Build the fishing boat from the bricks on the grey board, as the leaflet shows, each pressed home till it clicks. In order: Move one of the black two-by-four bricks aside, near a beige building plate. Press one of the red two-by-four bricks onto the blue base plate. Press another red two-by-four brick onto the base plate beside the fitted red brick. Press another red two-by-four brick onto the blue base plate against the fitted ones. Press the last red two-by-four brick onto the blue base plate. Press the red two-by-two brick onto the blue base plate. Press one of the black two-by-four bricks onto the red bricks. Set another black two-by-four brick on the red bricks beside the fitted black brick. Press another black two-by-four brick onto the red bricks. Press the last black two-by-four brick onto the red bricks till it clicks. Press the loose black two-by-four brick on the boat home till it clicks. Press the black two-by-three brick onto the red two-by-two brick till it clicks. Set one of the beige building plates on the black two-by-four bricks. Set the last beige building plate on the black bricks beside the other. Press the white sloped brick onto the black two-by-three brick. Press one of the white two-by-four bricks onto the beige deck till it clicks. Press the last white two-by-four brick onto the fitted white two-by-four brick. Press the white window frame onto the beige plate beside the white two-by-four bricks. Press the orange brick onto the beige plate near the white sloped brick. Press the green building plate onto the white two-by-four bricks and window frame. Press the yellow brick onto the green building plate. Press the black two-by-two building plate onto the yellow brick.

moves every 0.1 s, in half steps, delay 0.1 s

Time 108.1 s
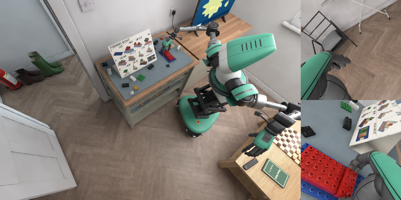C562 R552752528499600490418494443057t516510625i523582625m506582625r490543556l478542551e653694543 L655697286500600500556500583096t515512623i521394624m504394625r487393622l472396602e740685335

R499502494
R498500492
R498500492
R501502494504500499500
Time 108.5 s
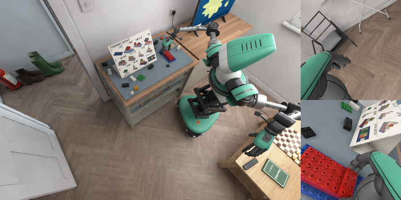C562 R552752527499600490418494443057t514510624i523582625m506582625r490543556l478542551e653694544 L655697286500600500556500583096t515512623i521394624m504394625r487393622l472396602e740685335

R501502494510500500500
R501504494512500500500
R501508496512500500500
R502514498
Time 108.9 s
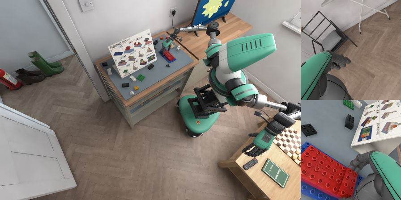C562 R552753526500600499418499442057t514510624i523582625m506582625r490543556l478542551e653692543 L655697286500600500556500583096t515512623i521394624m504394625r487393622l472396602e740685335

R502520500
R500528500
R500532500
R502528500
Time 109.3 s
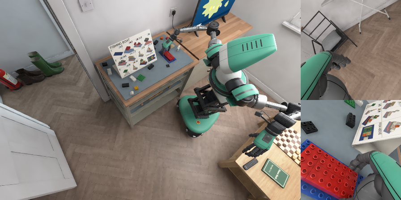C562 R552754526499600500418499443057t514509624i523581625m506581624r490543556l478542551e653692543 L655697286500600500556500583096t515512623i521394624m504394625r487393622l472396602e740685335

hold
hold
R502516502500500498500
R500506500500500500500
R500502500
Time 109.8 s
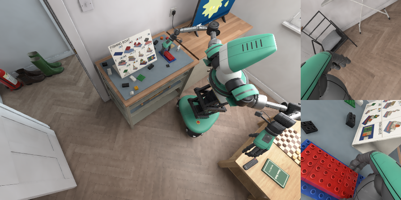C562 R552754526499600500418499443057t514509624i523581625m506581624r490543556l478542551e653692543 L655697286500600500556500583096t515512623i521394624m504394625r487393622l472396602e740685335

R500500500t503533494i499485498m500485497
Rt501511500i500495500m500495500
R500500500t500499500i500501500m500501500
Rt500499500
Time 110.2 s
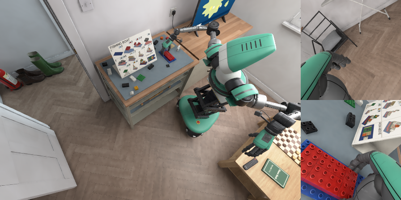C562 R552754526499600500418499443060t514507624i523582625m506582625r490543556l478542551e653692543 L655697286500600500556500583096t515512623i521394624m504394625r487393622l472396602e740685335

Rt500499500i500502500m500502500
Rt500499500i500502500m500502500
Rt500495499i500505500m500505500r500499501l500499501
Rt501496500i500505500m500506500r500500503
Rt501499500m500503500r500499505l501498505
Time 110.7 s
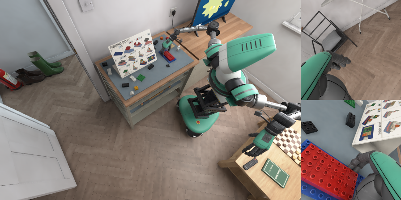C562 R552754526499600500418499443070t514503624i523587625m506588625r490543557l477541551e653692543 L655697286500600500556500583096t515512623i521394624m504394625r487393622l472396602e740685335

Rt501502500r500497505l501499504
R500496500t501503500r500498505
R500478502r500499504l501499503
R502456508t500504500i500496500m500497500r500500504l501499504
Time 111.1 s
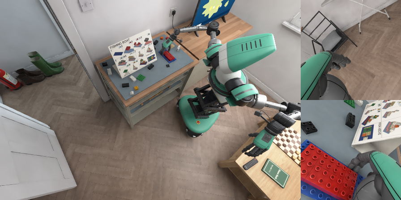C562 R552752526499600500418499443069t515505624i524588625m506589625r490540563l478539556e653692543 L655697286500600500556500583096t515512623i521394624m504394625r487393622l472396602e740685335

R505444534500502500500t500507500i500494500m500492500e510504498
R511444565500504500500i500494500m500495500e512510500
R515458593500504498500t500506500i500494500m500495500e506510501
R519474610500504498500t500505500i500495500m500496500e498504500
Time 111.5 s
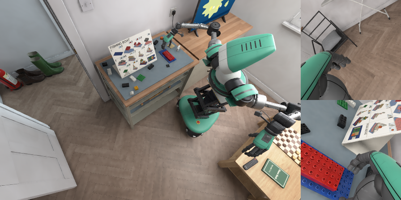C562 R554740542499600500417499445054t515512624i523580625m506582625r490540566l479539559e656693543 L655697286500600500556500583096t515512623i521394624m504394625r487393622l472396602e740685335

R520492616500504498500t500505500i500498500m500498500
R520498618500504498500t501514499i500493500m500493499r500500498l500501498
R519498619500506500500t500502500i500499500m500499500r499500500l500501500
R520500618502506500500t500497500l500500501
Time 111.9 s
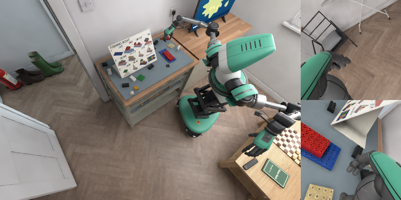C562 R558740568499600499415499448042t515520624i523576625m506577625r490540565l479539558e651695544 L655697286500600500556500583096t515512623i521394624m504394625r487393622l472396602e739686335

R519500610i500503500m500502501r500500501
R516504599502504498500
R510516569
R507526542
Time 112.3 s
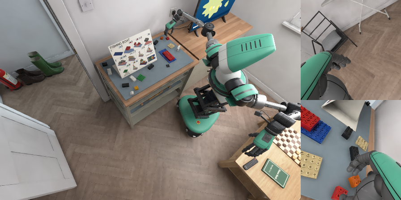C562 R561742586500600499414499450048t515515624i523578625m506579625r490540566l479539560e641697544 L655697286500600500556500583096t515512623i521394624m504394625r487393622l472396602e739686335

R502518518502502500500
hold
R500500500
hold
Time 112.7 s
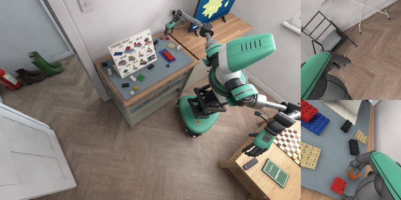C562 R561744587500600500413500450048t515515624i524578625m506579625r490540566l479539560e639697544 L655697286500600500556500583096t515512623i521394624m504394625r487393622l472396602e739686335

R500502500
R498512500
R494522499500498500500
R494530499
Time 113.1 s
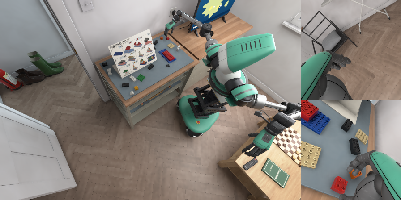C562 R560746587500600500413500450048t515515624i524578625m506579625r490540566l479539560e638698544 L655697286500600500556500583096t515512623i521394624m504394625r487393622l472396602e739686335

R496536499500498500500
R498536500
R498532500
R500522500
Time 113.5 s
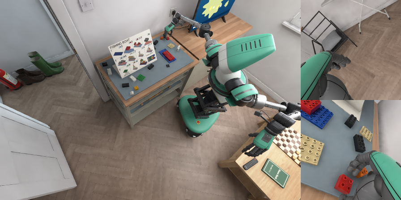C562 R560754587500600500414500449048t515515624i524578625m506579625r490540566l479539560e637699544 L655697286500600500556500583096t515512623i521394624m504394625r487393622l472396602e739686335

R500512500
hold
hold
Rt500503500i500498500m500497500
Rt500508500i500492500m500492500
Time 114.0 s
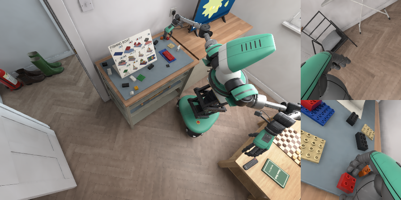C562 R559755587500600500414500449048t515515624i524578625m506579625r490540566l479539560e637699544 L655697286500600500556500583096t515512623i521394624m504394625r487393622l472396602e739686335

Rt500512500i500488500m500488500
Rt500511500i500489500m500488500
Rt500509500i500489500m500489500
Rt500500499i500500499m500499499
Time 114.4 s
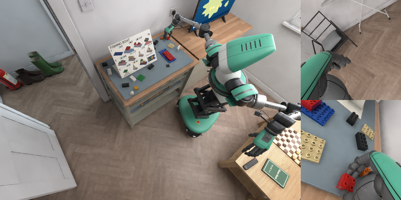C562 R559755587500600500414500449028t515524625i524567626m506567627r490540566l479539560e637699544 L655697286500600500556500583096t515512623i521394624m504394625r487393622l472396602e739686335

Rt501506498i499499499m500498498r500500498l500500499
Rt501512497i499498498m500497497r500500497l501500497
Ri499496499m500495498r500500497
R500492500t501512498i500494499m500493498r500500497l501501497
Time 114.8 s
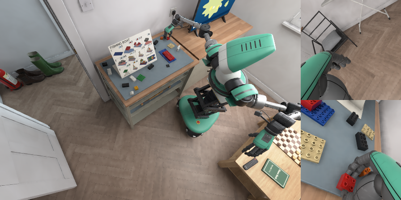C562 R560755587500600500414500449028t515525624i523568625m506568625r490540564l479539558e637699544 L655697286500600500556500583096t515512623i521394624m504394625r487393622l472396602e739686335

R500482500r500500497
R500466500r500500497l500500498
R500454500r500500497l500500498
R502468500
